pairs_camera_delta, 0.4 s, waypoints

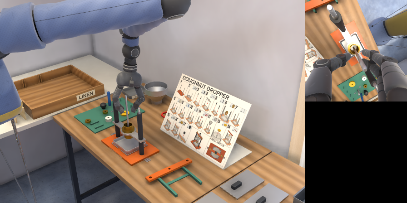R -112 29 1691, -8 93 37, -99 -3 -14, 29, tips 0 -26 176, 15 26 178, -15 24 178. Base. Camera 1036, -3 -88 -48

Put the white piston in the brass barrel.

position x=+2 y=-19 z=-7 grip=+19 thumb thumb_x=+0 thumb_y=-10 thumb_z=+0 index index_x=+0 index_y=+10 index_z=+0 middle middle_x=+0 middle_y=+11 middle_z=+0 | base forward=+0 left=+0 turn_left=+0.0
